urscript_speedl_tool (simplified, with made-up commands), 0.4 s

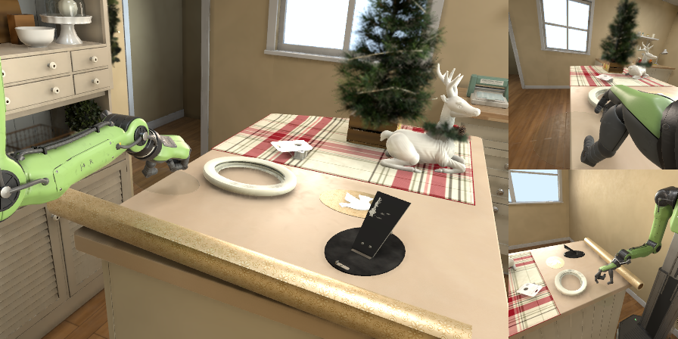R -182 394 920, -15 86 49, 79 -20 59, 33, tips 16 15 110, 16 82 117, 6 44 74, -10 40 66. Camera 443, 2 39 92, 100 -5 0

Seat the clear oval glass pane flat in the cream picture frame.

speedl(in_tool([0.056, -0.018, 0.009, -0.02, -0.33, -0.59]), a=5)
rq_move(207)
set_thumb([0.000, 0.030, -0.002])
set_index([0.002, -0.030, 0.002])
set_middle([0.000, 0.000, -0.007])
set_ring([0.000, 0.000, -0.005])
